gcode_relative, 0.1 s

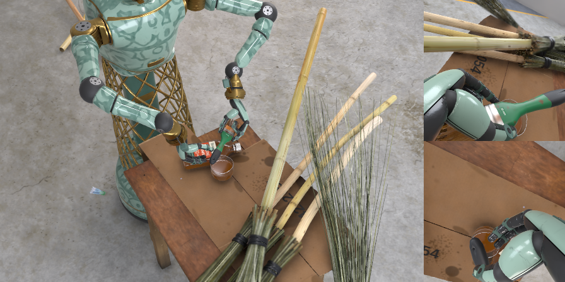R 478 -18 168, 27 84 -47, -24 -41 -88, 37, tips 13 14 104, 18 64 105, 4 64 105. L 423 91 135, 26 -82 -51, -75 -50 43, 23, tips 13 -13 105, 12 -59 105, 5 -37 55. Camera 1532 -519 1589, -58 29 -76, 50 87 -5

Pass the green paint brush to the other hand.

T1 G91 G1 X1.6 Y6.1 Z-7.4 A1.5 B0.5 C-0.4 S31.0
T1 M100 (thumb) -0.1 3.9 0.0
T1 M100 (index) 0.0 -4.7 0.2
T1 M100 (middle) 0.0 -4.5 0.2
T2 G91 G1 X0.0 Y0.0 Z0.0 A0.0 B0.0 C0.0 S7.9
